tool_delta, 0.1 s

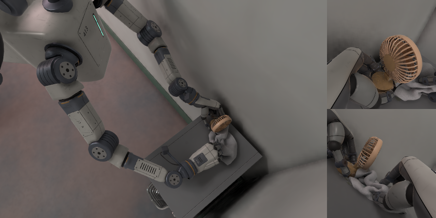R 148 831 187, 60 70 39, 60 -71 36, 0, tips 16 37 125, 16 56 127, 6 45 63, -10 43 56, -22 42 51. L 154 840 276, 25 63 -73, -96 7 -26, 21, tips 18 -22 124, 15 -72 125, 6 -45 63, -10 -43 56, -22 -41 51. Camera 855, -7 92 39, 100 7 0

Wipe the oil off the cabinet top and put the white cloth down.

R495500505501499501500t504542477i509457474m500500500r500500500l500500500 L498500501500500500485t502466488i505533488m500500500r500500500l501501501
